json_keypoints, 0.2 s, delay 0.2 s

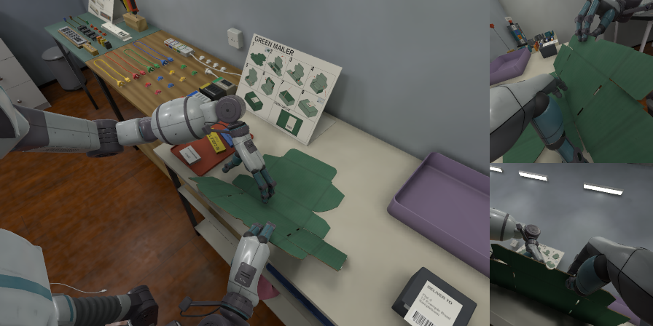R 472 -118 145, 66 48 -57, 57 17 80, 0, tips 21 49 152, 29 66 154, 5 66 153. L 565 90 44, -28 -4 -96, -21 98 2, 119, tips 22 33 141, 30 -149 141, 2 -140 146. Base. Camera 295 -381 778, 33 57 -75, 81 -58 -7
{"right": {"points": [391.9, -176.3, 213.3, 465.8, -120.1, 136.6, 477.2, -116.8, 152.7], "thumb": [21.3, 48.7, 152.5], "index": [28.7, 65.7, 154.2], "middle": [5.5, 65.6, 153.2]}, "left": {"points": [597.6, 94.3, 159.6, 550.1, 157.9, 45.9, 579.1, 22.0, 42.7], "thumb": [21.5, 33.0, 140.8], "index": [30.1, -148.8, 140.9], "middle": [2.2, -139.7, 146.5]}, "base": [0.0, 0.0, 0.000]}

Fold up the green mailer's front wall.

{"right": {"points": [369.3, -161.2, 186.1, 447.0, -117.4, 105.2, 459.1, -114.6, 120.8], "thumb": [25.7, 79.5, 137.7], "index": [29.1, 43.3, 143.4], "middle": [6.8, 57.3, 148.6]}, "left": {"points": [583.2, 85.5, 167.9, 534.5, 150.1, 55.2, 566.7, 15.0, 49.6], "thumb": [21.6, 33.1, 140.7], "index": [30.2, -148.8, 140.9], "middle": [6.1, -149.1, 142.3]}, "base": [-0.1, 0.0, 0.000]}
